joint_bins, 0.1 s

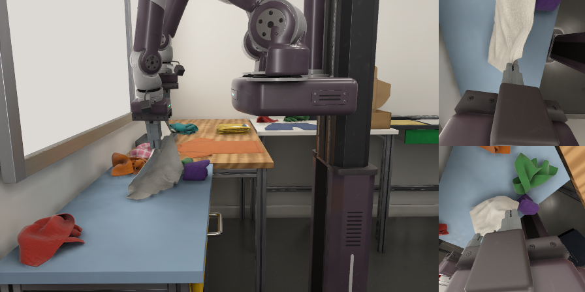R joints -2 8 38 110 -1 25 37, 364 -182 1018, 0 0 -100, -57 -82 1, 2. L joints -24 47 -3 126 -120 -14 47, 361 7 952, -3 -21 -98, -99 13 0, 2. Torso joints 808. Base. Camera 183 993 1136, 0 -98 -19, -100 0 -1

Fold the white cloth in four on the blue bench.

124 124 126 130 128 132 138 7 133 121 124 134 114 123 139 9 128 128 128 128
